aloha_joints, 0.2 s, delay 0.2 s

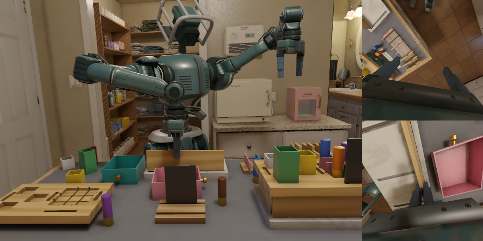R joints 111 66 -123 118 -89 75 -1, 386 -303 92, -1 -1 -100, 77 -64 0, 7. L joints 123 27 -105 76 -62 98 -133, 506 149 336, 0 0 -100, 0 100 0, 110. Torso joints 436. Base. Camera 1087 -787 365, -80 57 -18, 59 81 -4
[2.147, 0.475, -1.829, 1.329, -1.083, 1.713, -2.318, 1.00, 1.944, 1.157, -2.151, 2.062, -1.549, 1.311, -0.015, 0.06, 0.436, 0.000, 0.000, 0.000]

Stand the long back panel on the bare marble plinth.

[2.147, 0.475, -1.829, 1.329, -1.083, 1.713, -2.318, 1.00, 1.924, 1.145, -2.154, 2.055, -1.561, 1.292, -0.006, 0.00, 0.436, 0.000, 0.000, 0.000]
